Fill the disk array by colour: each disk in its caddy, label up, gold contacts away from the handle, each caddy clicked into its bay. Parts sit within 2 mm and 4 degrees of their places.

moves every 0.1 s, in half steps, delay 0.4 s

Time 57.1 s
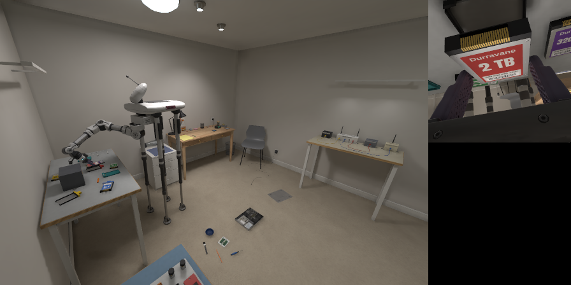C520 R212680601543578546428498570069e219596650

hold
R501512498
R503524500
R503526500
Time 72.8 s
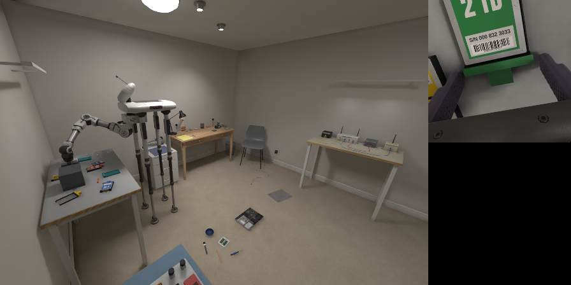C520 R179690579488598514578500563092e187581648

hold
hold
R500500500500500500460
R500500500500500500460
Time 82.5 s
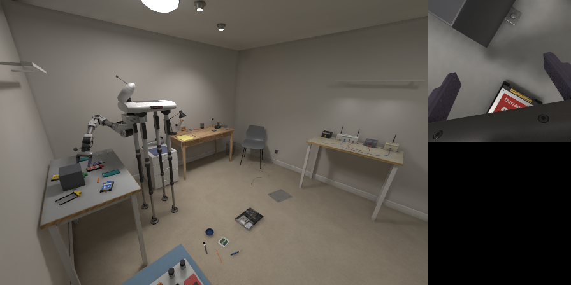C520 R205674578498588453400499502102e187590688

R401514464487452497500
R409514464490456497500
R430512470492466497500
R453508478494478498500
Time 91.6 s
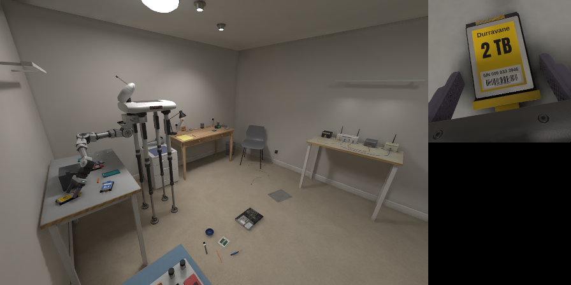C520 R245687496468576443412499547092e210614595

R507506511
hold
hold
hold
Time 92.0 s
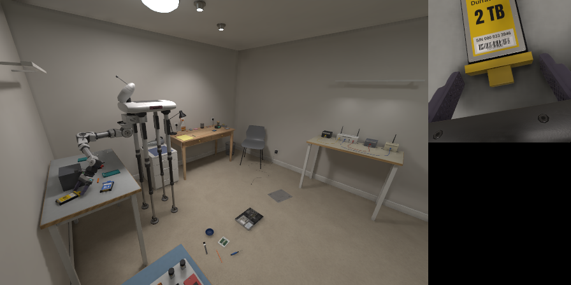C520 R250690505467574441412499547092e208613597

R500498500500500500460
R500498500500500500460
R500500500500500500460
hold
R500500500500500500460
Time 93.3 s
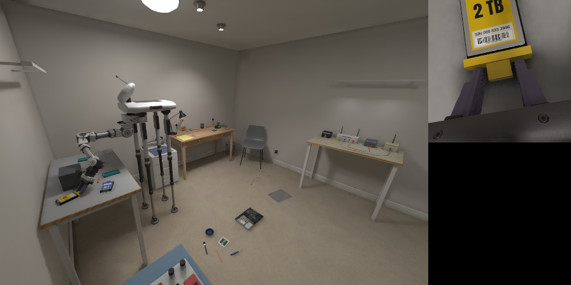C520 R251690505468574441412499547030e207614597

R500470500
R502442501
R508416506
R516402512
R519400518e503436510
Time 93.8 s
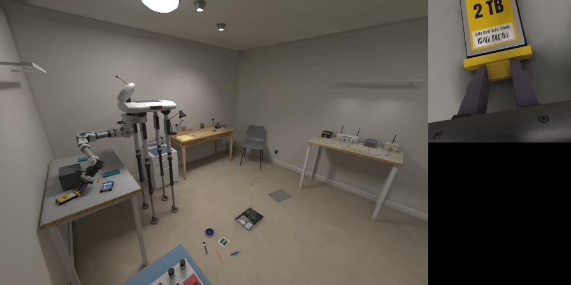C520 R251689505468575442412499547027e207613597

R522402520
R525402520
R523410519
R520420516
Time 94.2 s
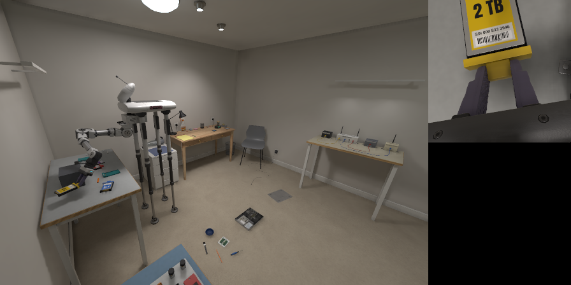C520 R253671507468575442412499547027e206604599

R516436512
R511456509
R506474505
hold
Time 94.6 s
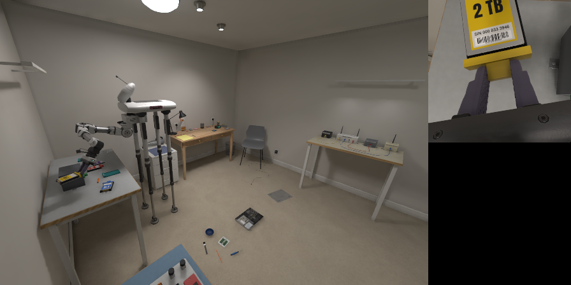C520 R258651512467575442412499547027e207592602

hold
hold
R500498500
hold
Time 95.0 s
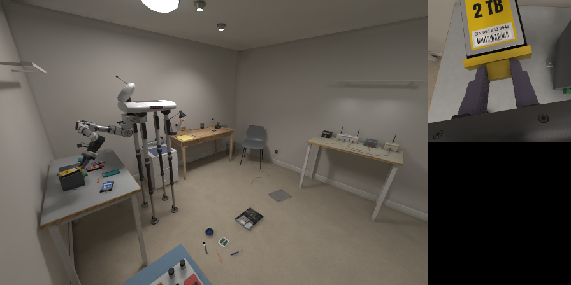C520 R260643513467575442412498547027e208587603

B496499493
B488498480
B480496466
R501494506496500502500 B473494454
R500496503 B467493444
B463493437
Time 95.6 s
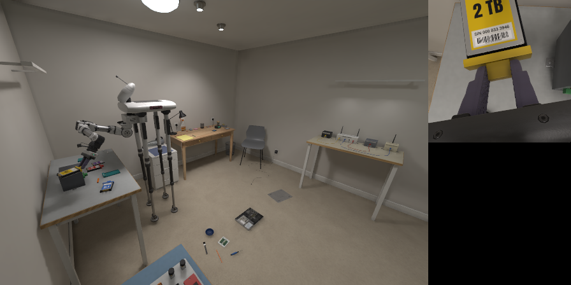C520 R259643514467575442412498548027e208587604

B460493432
B459493430
B459493431
B462493435
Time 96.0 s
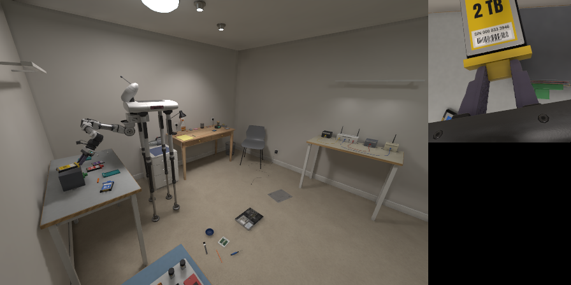C520 R242643532459574446419498559027e203587628

B466494441
B471495450
B478495462
B486496475
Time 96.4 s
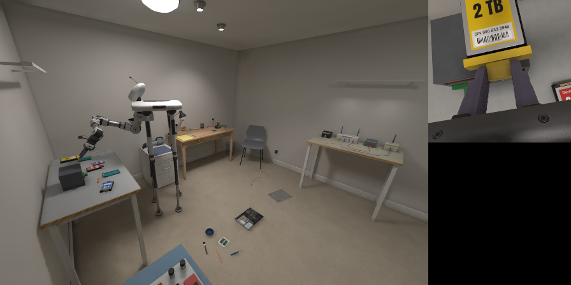C520 R220643565449574456434499575027e202587667

B494499488
hold
hold
hold
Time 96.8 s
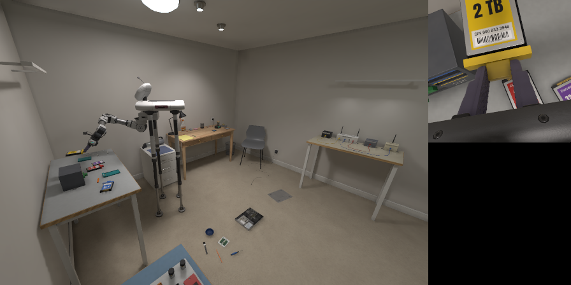C520 R208642592443574464446499584027e206587695

hold
hold
hold
R522504502499498502500
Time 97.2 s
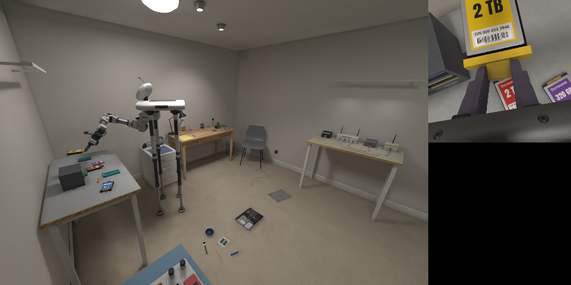C520 R207643595442574466448498585027e207587698

R547508504499496502500
R572514506500494500500
R586522504500492500500
R594532501499490502500
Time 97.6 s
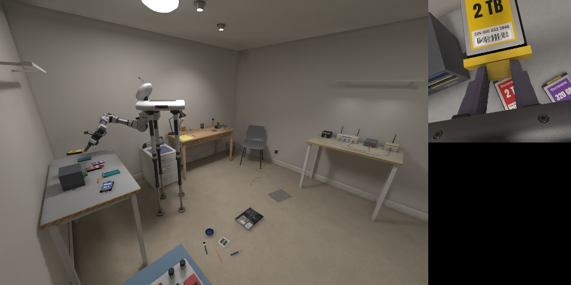C520 R207643595442574466448498585027e207587698

R596540495499490502500
R590550487500490500500
R579560478500490500500
R563572469500490500500
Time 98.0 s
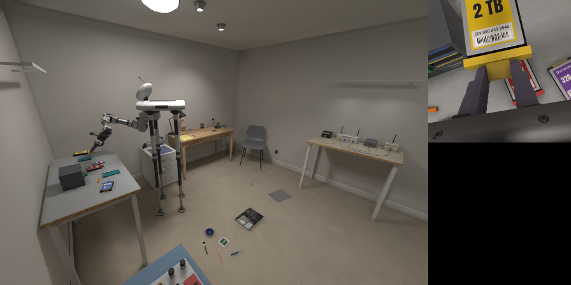C520 R221646596444574463444499583027e208587694

R548578462500490500500
R532572459500492500500
R520560459499494502500
R503536467499496502500
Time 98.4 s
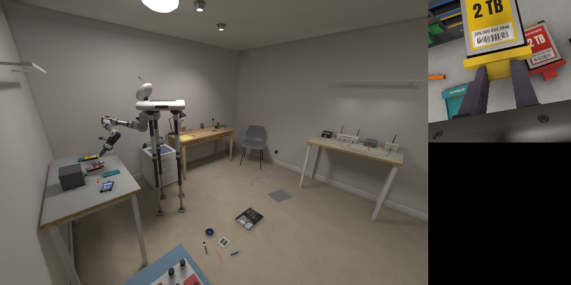C520 R240657593447574459438499578027e211592682

R490514477
R490502490
R497500498
hold
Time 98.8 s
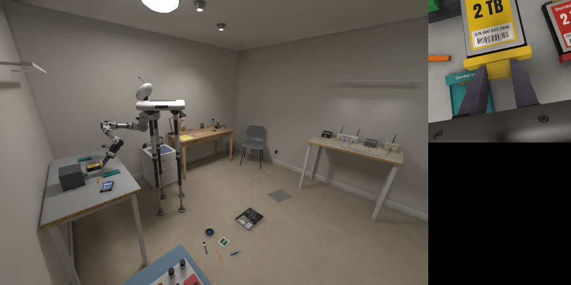C520 R248673585449574456433499574027e215602670

hold
hold
hold
R500496500
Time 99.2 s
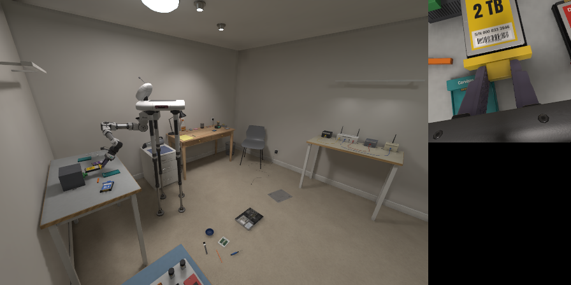C520 R247675581450574456433499574027e216604669

R499496502
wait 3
R493500492498498499500
R487500484
R486500486e500496500
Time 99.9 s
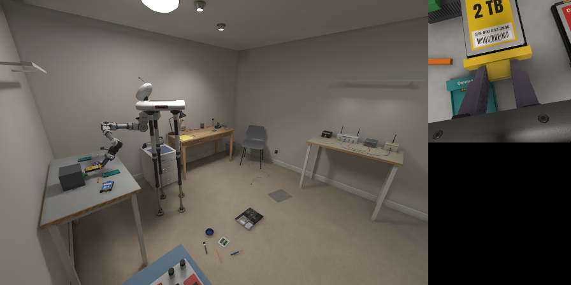C520 R247675582450574456433499574027e215604669

R489498488e501496498
R487496487e500498500
R481498485
R475498477
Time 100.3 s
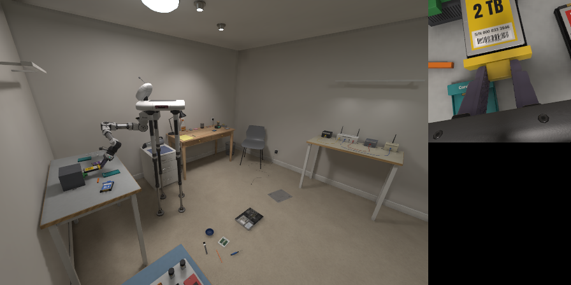C520 R245675580451575455432499573027e215604670

R468500472
R459498465
R453498460
R452498457
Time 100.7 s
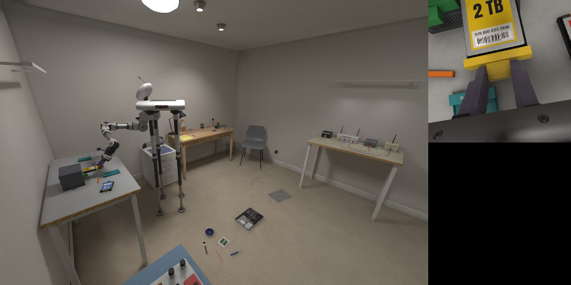C520 R241675576451575455432499573027e215604670

R457498461
R464498469e506498492
R471496475
R476496479
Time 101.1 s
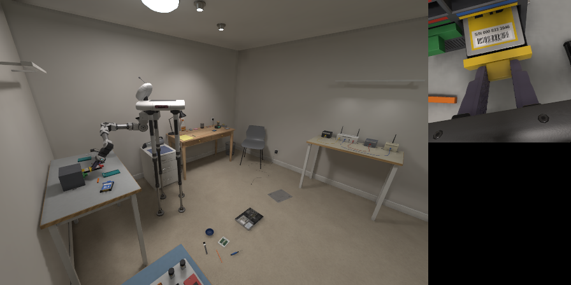C520 R232675568451575455432499573027e215605669

R479498481
R483498486
R479496481
hold
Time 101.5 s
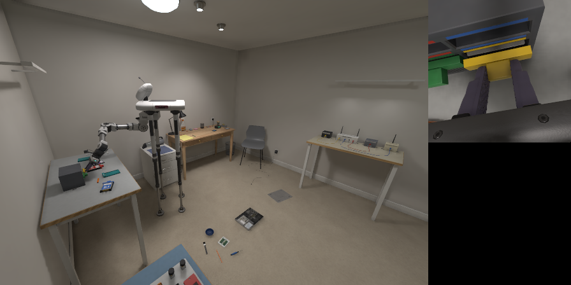C520 R224675561451574455432499573027e217606667

hold
R492496494
R503496502
R505496504
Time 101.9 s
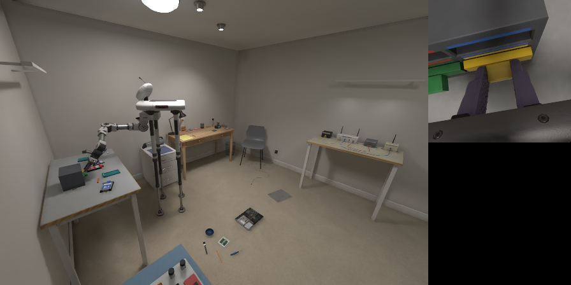C520 R223675561451576457432499573028e217607666

hold
hold
R502498501500500500528
hold
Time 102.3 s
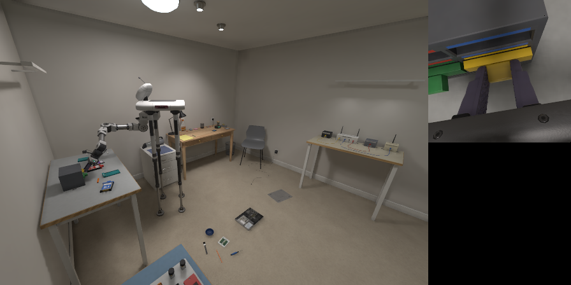C520 R223675561451575455432499573027e217606667

R502498501
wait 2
R503500502
R519498518
R537492534501496498500
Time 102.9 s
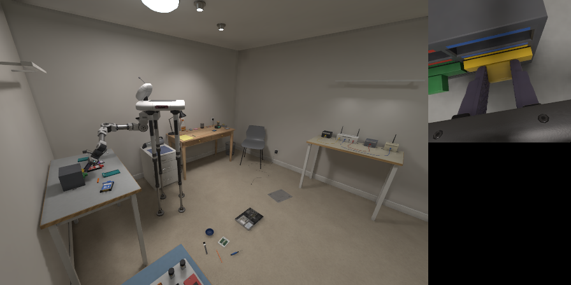C520 R223675561450574455432499573029e217607667

R542490544505480494500
R535494546512464489500
R523500539516454487500
R514502531517450488500e477484548
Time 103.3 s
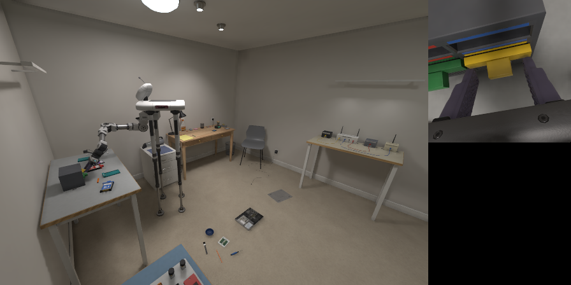C520 R225675562450574455432499573055e217606667

R509502527519450489500e482482542
R506502528520450491500
R504502527522450492500
R503502528522450495500
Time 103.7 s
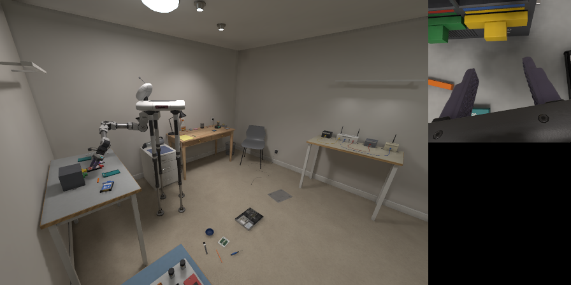C520 R233673572466581451417499556055e211603677

R505502529522450497500
R504502531521450499500
R502502532522450502500
R501502531520450503500
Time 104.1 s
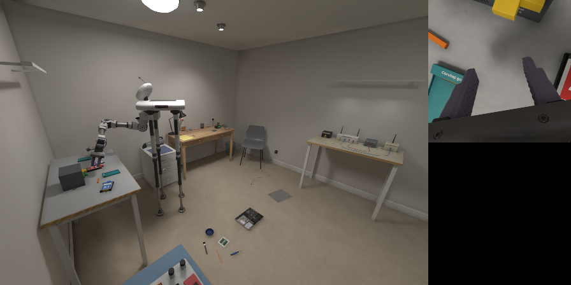C520 R234674578489589457402499521055e208600685

R501504531521450506500
R500504533521450509500
R498504532520450511500
R496504530520450511500
